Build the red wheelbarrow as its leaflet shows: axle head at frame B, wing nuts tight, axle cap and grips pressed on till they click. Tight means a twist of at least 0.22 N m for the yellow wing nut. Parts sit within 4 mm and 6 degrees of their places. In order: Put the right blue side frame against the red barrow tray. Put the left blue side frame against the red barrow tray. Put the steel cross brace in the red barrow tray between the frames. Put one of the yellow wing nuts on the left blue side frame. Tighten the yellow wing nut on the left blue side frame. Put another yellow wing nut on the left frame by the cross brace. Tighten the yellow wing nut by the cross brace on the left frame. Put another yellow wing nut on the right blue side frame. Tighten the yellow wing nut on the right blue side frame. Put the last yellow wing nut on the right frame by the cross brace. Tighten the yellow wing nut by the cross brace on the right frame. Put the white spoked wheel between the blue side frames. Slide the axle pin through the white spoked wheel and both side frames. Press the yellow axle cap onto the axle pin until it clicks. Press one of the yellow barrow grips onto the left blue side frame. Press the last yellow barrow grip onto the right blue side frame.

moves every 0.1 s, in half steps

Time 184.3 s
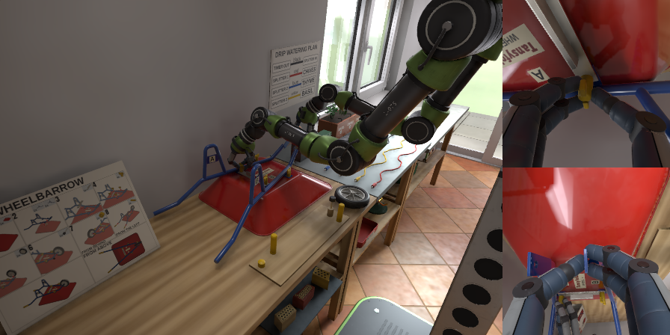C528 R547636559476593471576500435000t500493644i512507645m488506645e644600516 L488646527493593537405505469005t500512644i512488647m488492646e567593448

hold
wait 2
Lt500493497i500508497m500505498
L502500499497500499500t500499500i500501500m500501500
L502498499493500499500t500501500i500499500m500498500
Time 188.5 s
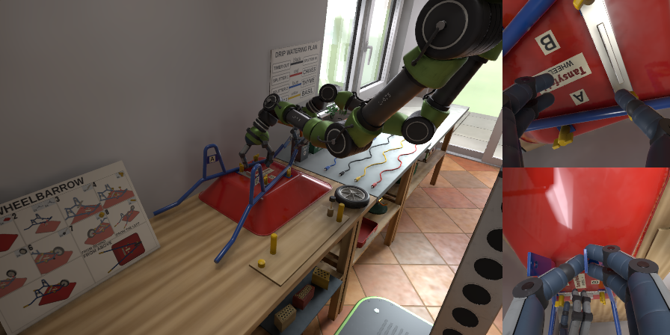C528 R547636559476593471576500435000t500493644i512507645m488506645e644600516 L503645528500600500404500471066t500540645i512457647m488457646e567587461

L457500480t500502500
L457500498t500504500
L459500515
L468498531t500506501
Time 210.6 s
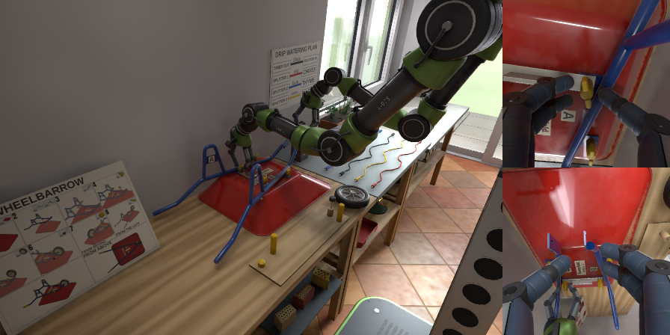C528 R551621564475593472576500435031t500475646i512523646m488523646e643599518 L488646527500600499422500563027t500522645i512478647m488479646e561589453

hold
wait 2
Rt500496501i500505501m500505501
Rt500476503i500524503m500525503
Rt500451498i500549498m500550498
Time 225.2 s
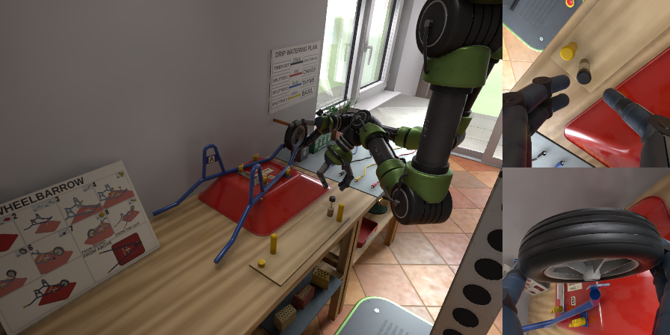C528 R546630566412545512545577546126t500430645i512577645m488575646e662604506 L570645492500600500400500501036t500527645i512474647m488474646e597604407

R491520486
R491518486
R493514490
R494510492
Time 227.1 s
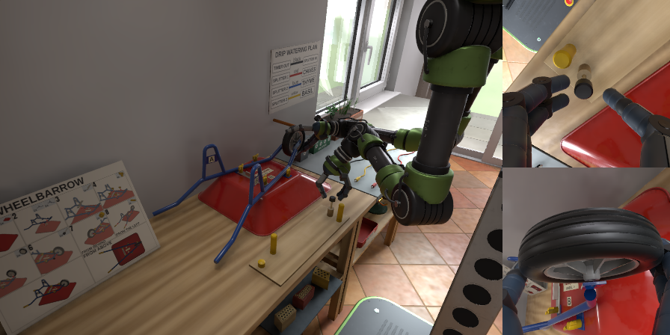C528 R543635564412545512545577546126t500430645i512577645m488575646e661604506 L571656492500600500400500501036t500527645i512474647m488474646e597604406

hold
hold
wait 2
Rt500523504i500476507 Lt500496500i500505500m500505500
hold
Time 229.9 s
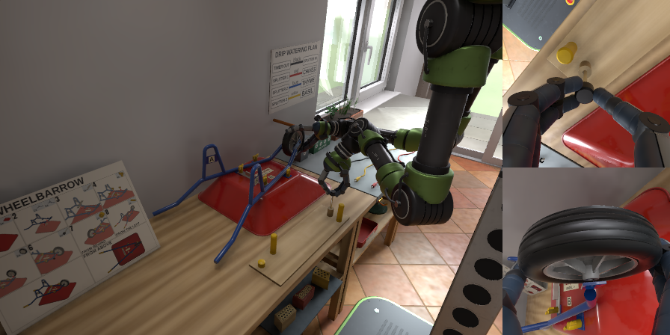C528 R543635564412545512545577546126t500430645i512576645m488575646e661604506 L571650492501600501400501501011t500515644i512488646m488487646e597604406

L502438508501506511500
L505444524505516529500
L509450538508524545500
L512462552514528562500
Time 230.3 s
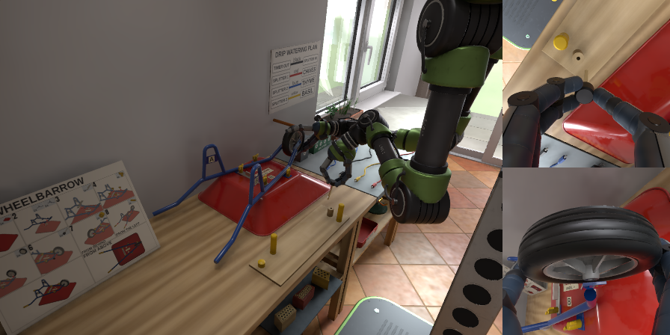C528 R543635564412545512545577546126t500430645i512576645m488575646e661604506 L571642496485599504402485509011t500515644i512488646m488486646e597604407

L513468560520530570500
L513476565526528574500
Rt500524505i500478507m500480506 L512480567533528573500
L512486567537528573500
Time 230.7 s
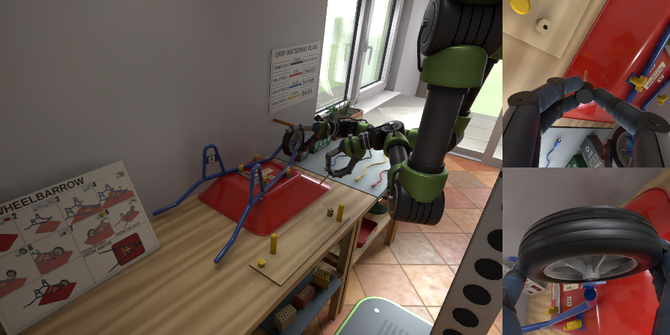C528 R543635564412545512545577546126t500430645i512576645m488575646e661604506 L571638507451584521417447518011t500515644i512488646m488486646e595604408

L511490570539528572500
L511496570541528571500
L509500571541528571500
L509506571539530572500
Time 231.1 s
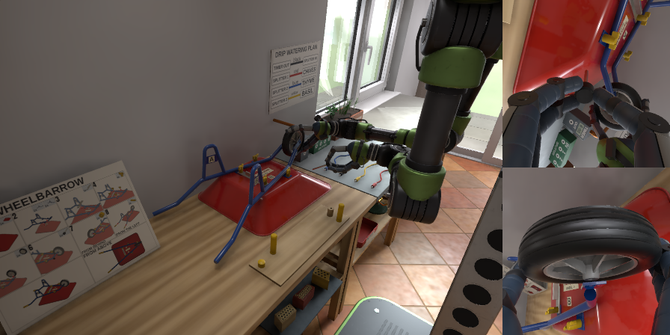C528 R543635564412545512545577546126t500430645i512576645m488575646e661604506 L572637518428553544446417513011t500515644i512488646m488486646e595604410

L506508573535532574500
L505506575531532574500
L502502579525530570500
L496496580520526559500t500482492i500515493
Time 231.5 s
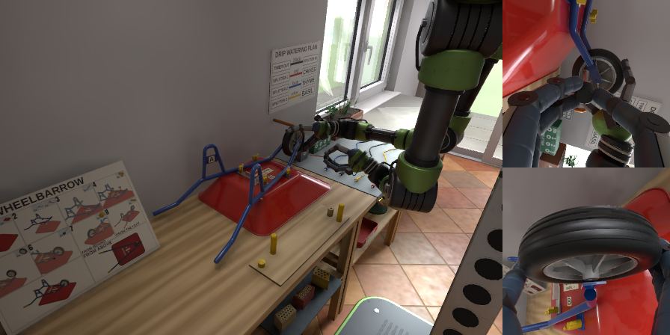C528 R543635564412545512545577546126t500430645i512576645m488575646e661604506 L572637531423515562484401503011t500515644i512488646m488486646e598604421

L487492575513520545500
L475492563507512528500
L466494549
L464496537501502506500
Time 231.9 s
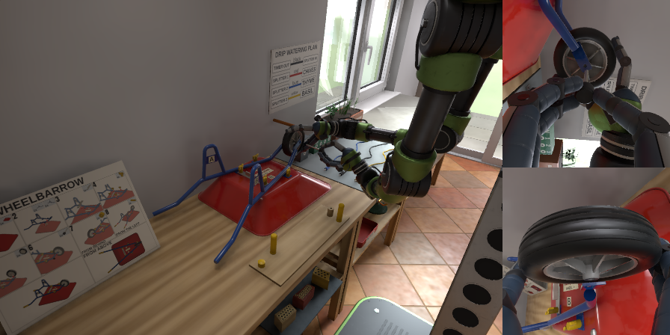C528 R543635564412545512545577546126t500430645i512576645m488575646e661604506 L568635541426500567500400500011t500515644i512488646m488486646e599602434

L469498528
L477498517
hold
hold
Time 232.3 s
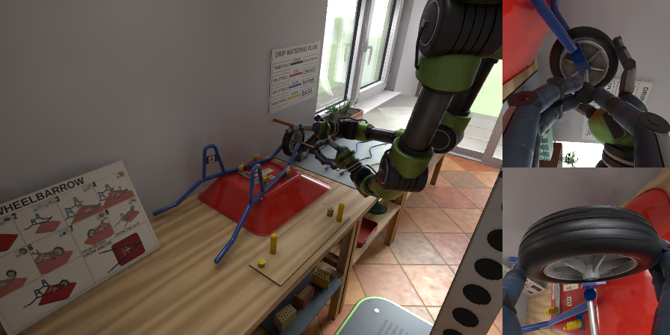C528 R543635564412545512545577546126t500430645i512576645m488575646e661604506 L565635544426500567500400500011t500515644i512488646m488486646e599602438

hold
hold
L502498499499500498500
R502498499503502501500 L502500499
Rt500525504i500479506m500481505 L500500500498502496500
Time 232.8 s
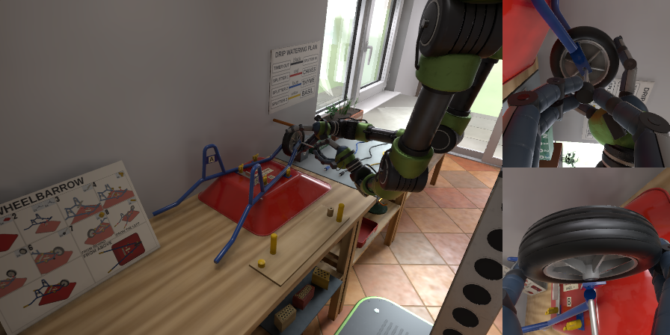C528 R543635564412545512545576546126t500430645i512576645m488575646e661604506 L565635545426500568500400500011t500515644i512488646m488486646e599602438

R502496499
R502496499 L497500499
L499500498499502498500
hold
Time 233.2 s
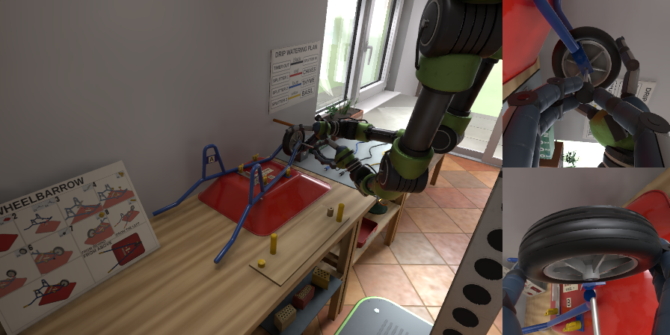C528 R544634564412545513545576546126t500431645i512576645m488575646e661604506 L564636545427502568498400501011t500515644i512488646m488486646e599602437

hold
hold
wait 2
L499498498497500499500
L497498499
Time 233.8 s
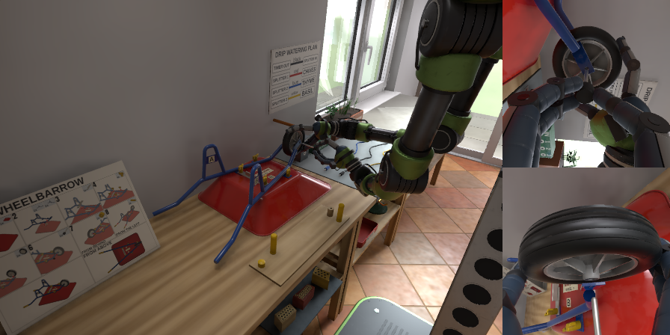C528 R544634564412545513545576546126t500431645i512576645m488575646e661604506 L564636545427503569498400502011t500515644i512488646m488486646e599602436

L495498503
L493498503
L492496506
L490498507
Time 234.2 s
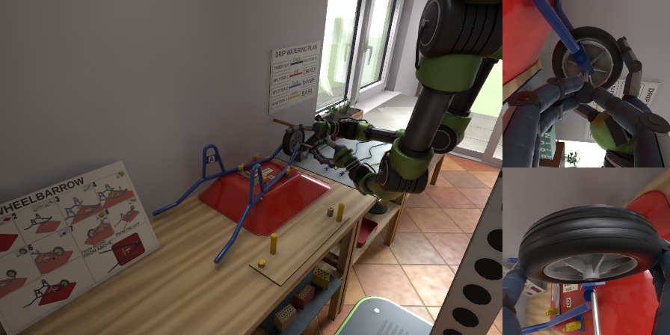C528 R544634564412545513545576546126t500431645i512576645m488575646e661604506 L563636546427503569498400502011t500515644i512488646m488486646e598602437

L490498507t500483493m500517493
L488498508
L489498510
L489498510
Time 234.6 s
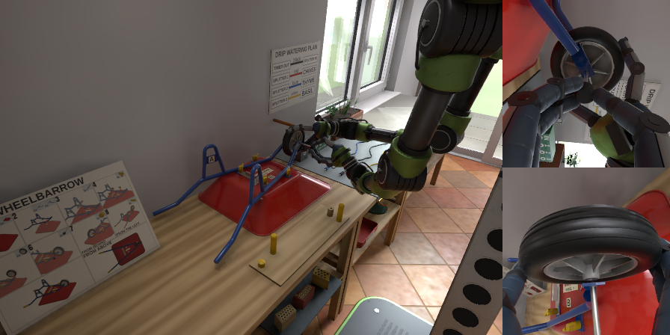C528 R544634564412545513545576546126t500431645i512576645m488575646e661604506 L561636547427503569498400502011t500515644i512488646m488487646e598601438

L489498510
L488498508
L488498508
L488498508
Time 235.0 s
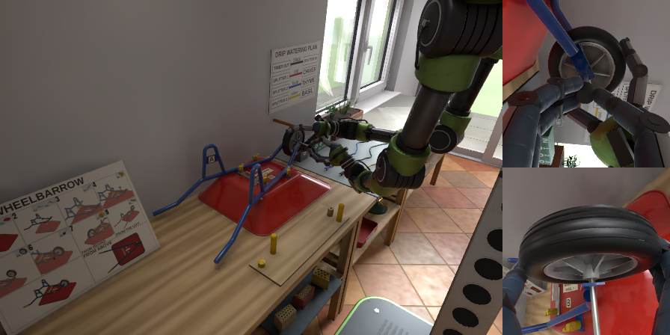C528 R544634564412545513545576546126t500431645i512576645m488575646e661604506 L559636549427503568498400502011t500515644i512488646m488487646e598601440

L488498508
L489498510
L489498510
L488498508
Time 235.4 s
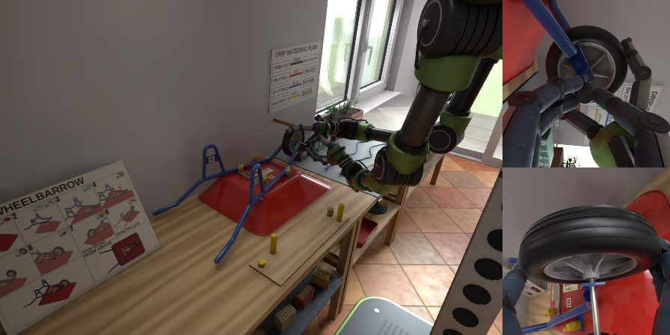C528 R544634564412545513545576546126t500431645i512576645m488575646e661604506 L558636551427503569498400502011t500515644i512488646m488487646e597600442

L488498508
L488498508
L488498508
L489498510
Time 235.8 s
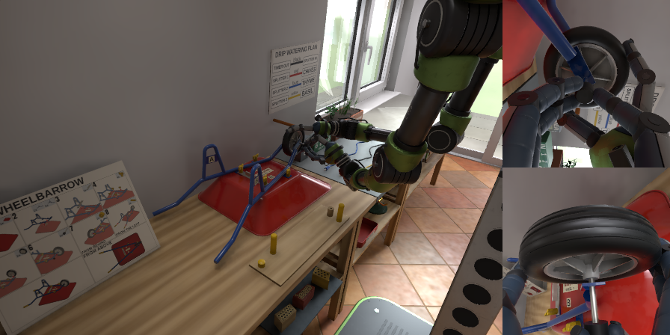C528 R544634564412545513545576546126t500431645i512576645m488575646e661604506 L556636553427503568498400502011t500515644i512488646m488487646e597600444

L489498510
L489498510
L488500508
L488498508
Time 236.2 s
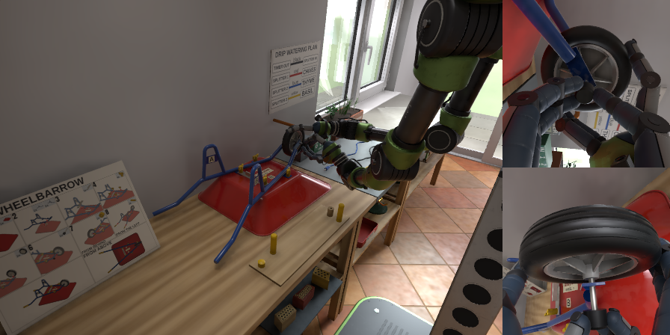C528 R544634564412545513545576546126t500431645i512576645m488575646e661604506 L554636554427503568498400502011t500515644i512488646m488487646e596599447

L488498508
L488498508
L488498508
Rt500525505i500480506 L488498508
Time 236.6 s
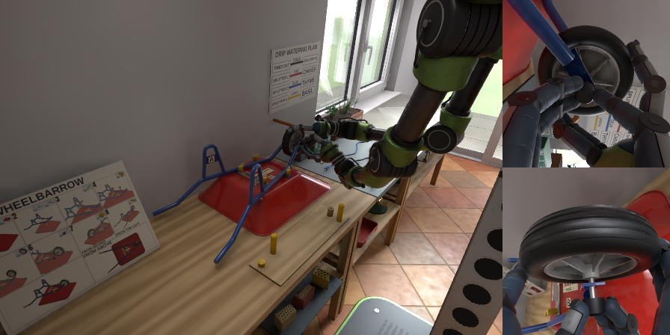C528 R544634564412545513545576546126t500431645i512576645m488575646e661604506 L552636556427503569498400502011t500515644i512488646m488487646e595598449

L488498508
L490498507
hold
hold
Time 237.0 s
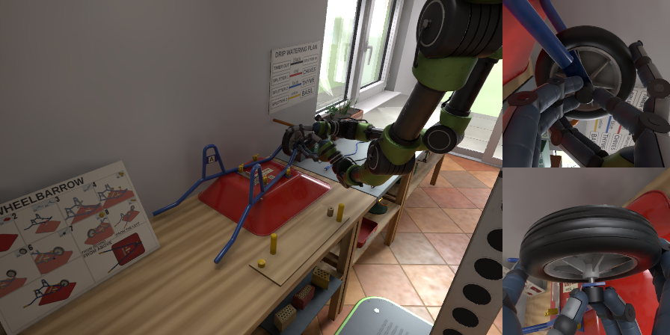C528 R544634564412545513545576546126t500430645i512576645m488575646e661604506 L550636557427503568498400502011t500515644i512488646m488487646e595597451

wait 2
Rt500513503i500490503m500490503 Lt500491497i500508497m500509497
Rt500499500i500500501m500500501 Lt500500499i500501500m500501500
Rt500498500i500501499m500501499 Lt500501500i500498500m500499500
Rt500497500i500502499m500502499 Lt500502500i500497500m500497500
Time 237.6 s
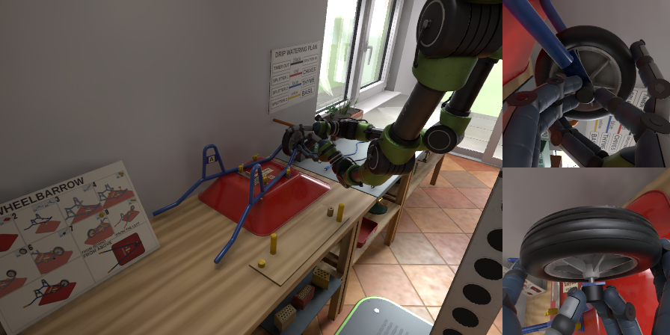C528 R544634564412545513545576546126t500428645i512578644m488577645e661604506 L550636557427503568497400502015t500517644i512486646m488485647e595597451

Rt500497501i500503498m500503498 Lt500503500i500496500m500496500
Rt500489496i500508495m500508495 Lt500506500i500492500m500493500
Rt500488494i500510493m500510493 Lt500506501i500491500m500492500
Ri500507495m500506496 Lt500504501m500494500
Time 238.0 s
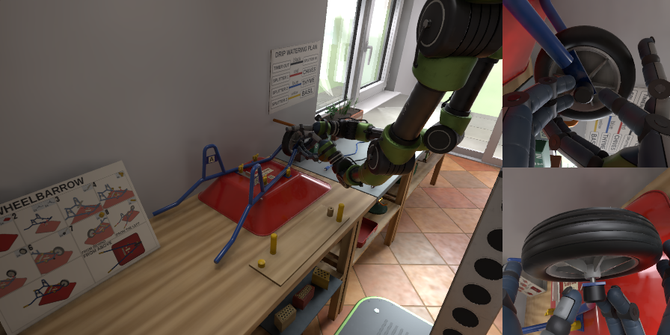C528 R544634564411545513545576546126t500418641i512586639m488585640e661604506 L550636557427503568498400502028t500523645i512478646m488478647e595597451

Ri500501499m500501499 Li500497500m500498500
Ri500497502
hold
Rm500499501
hold
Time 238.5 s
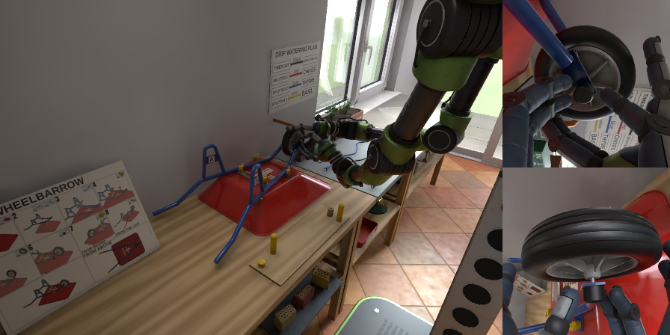C528 R544634564412545513545576546126t500415639i512584640m488584640e661604506 L550636557427503568498400502030t500524645i512477646m488477647e595597451

hold
L515498484t500502500i500499500m500499500
L528498471
L544498457
L551496449m500499500
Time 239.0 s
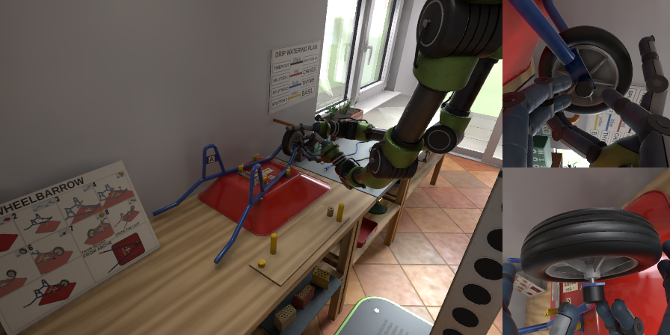C528 R544634564412545513545576546126t500415639i512584640m488584641e661604506 L554636554427504568497400502033t500526645i512476646m488476647e596599447

L554498445500500500500
R503498496 L553496444502500499500
R518490496 L541492443509500496500
R534482493 L524486440520500491500
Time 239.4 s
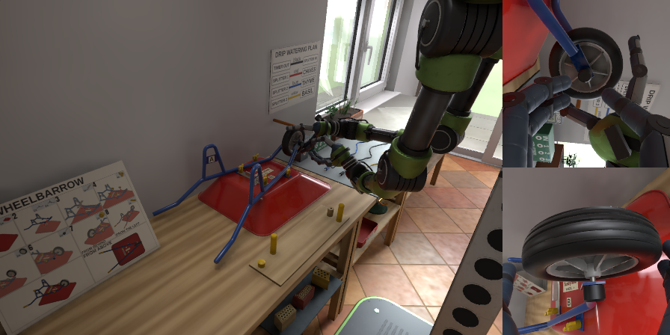C528 R544634564411545513545576546126t500415639i512584640m488584641e662604506 L562635546427504569497400502033t500526645i512476646m488476647e598602437

R551474491 L495474434540500481500
R561470489 L469462431558500472500
R566466489 L448452429573500467500
R564462490503500501500 L438446430579500467500
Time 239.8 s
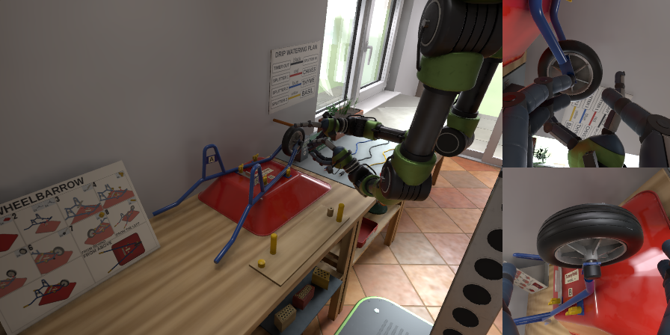C528 R553630563412545513545576546126t500415639i512584640m488584641e667604501 L559630536427496569484404477033t500526645i512476646m488476647e597603429

R549446487512502497500 L437442433584502467500
R531428481524508491500 L437440433586502470500
R504404467543518484500 L439438434586502472500
R488388448558528483500 L440436435587502474500
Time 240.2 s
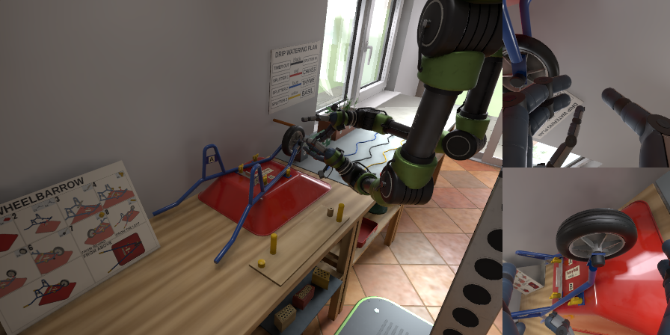C528 R558621561414547520550569552126t500415639i512584640m488584641e673604494 L549621526426478564468428439033t500526645i512476646m488476647e596604426

R493378435567536488500 L439438436588500476500
R510376429573538496500 L439440436589500477500
R528382433569534505500 L439442436589498482500
R536394445562528510500 L441442437590498484500
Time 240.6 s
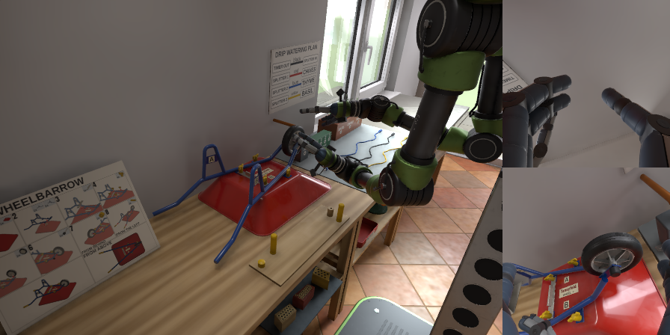C528 R559603552424538552565545562126t500415639i512584640m488584641e685602489 L539611516423461550460468414033t500526645i512476646m488476647e596604425

R532414460547518511500 L439446438590498484500
R523436474533512509500 L439448438591496486500
R513460485 L438452439590496488500
L438456439591494490500
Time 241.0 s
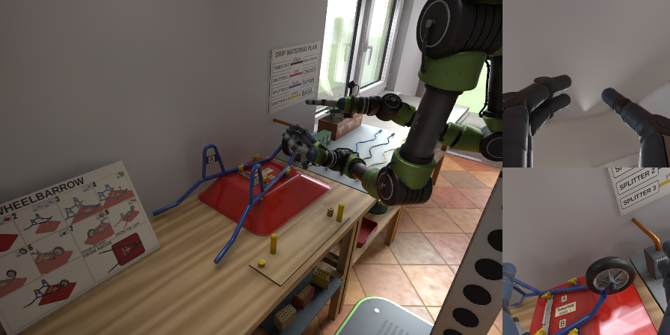C528 R563591547427522565568534565126t500415639i512584640m488584641e693600488 L529603506419448527461515409033t500526645i512476646m488476647e595604426

L439460438591492492500
L440462440591492492500
L442466439590490494500
R501498497 L442470439590490497500
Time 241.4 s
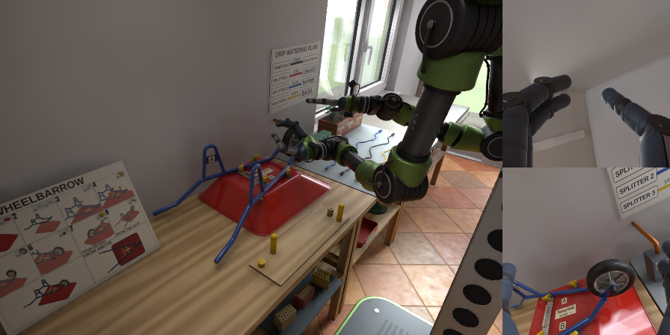C528 R563590547428521566568534565126t500415639i512584640m488584641e694600488 L519597497416446497465558426033t500526645i512476647m488476647e593603428

L445474440590488499500
L445476440589486500500
L446480444589484502500
L446482444588482504500
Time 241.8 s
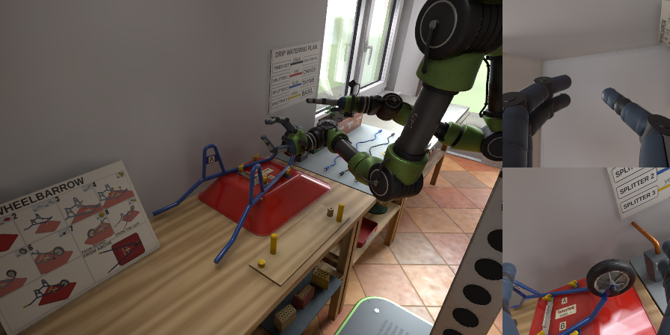C528 R563590547428521566568534565126t500415639i512584640m488584641e694600488 L511593487417455467470586459033t500526645i512476647m488476647e591603431

L448484447589482506500
L448484447589480506500
L451486448588480507500
L453486449587478510500
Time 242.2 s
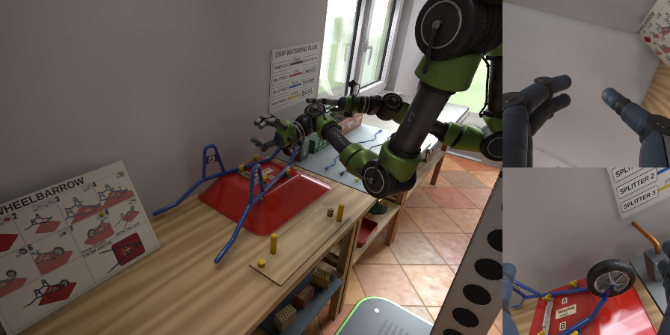C528 R563590547428521566568534565126t500415639i512584640m488584641e694600488 L502592478423475441469595500033t500526645i512476647m488476647e588602434

L455486453587476511500
L456486454586474512500
L457486456586474512500
L456484459585472515500
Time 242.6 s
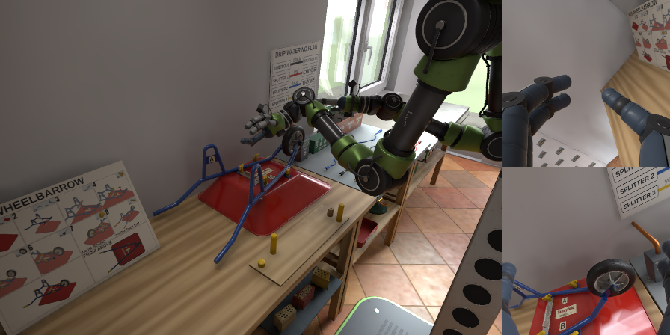C528 R563590547428521566568534565126t500415639i512584640m488584641e694600488 L496590472432498427462586533033t500526645i512476647m488476647e584601436

L459482460585472515500
L460480462585470515500
L460478464583470516500
L461474465584470518500
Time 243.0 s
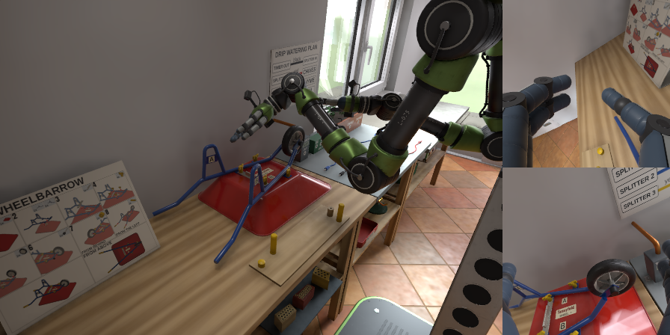C528 R563590547428521566568534565126t500415639i512584640m488584641e694600488 L489588465444532424447557563033t500526645i512476647m488476647e579600437

L462470467582470518500
L463466469582468518500
L466464470583468516500
L468462471581468517500
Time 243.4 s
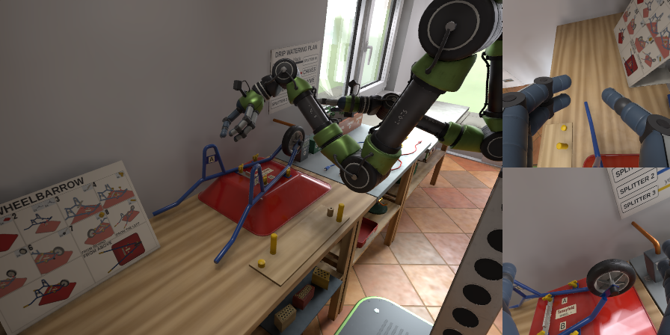C528 R563590547428521566568534565126t500415639i512584640m488584641e694600488 L483585460452559435431521570033t500526645i512476647m488476647e573599437

L475462474576472515500
L482466480568476512500
L489472487553480510500
L497480493540486505500
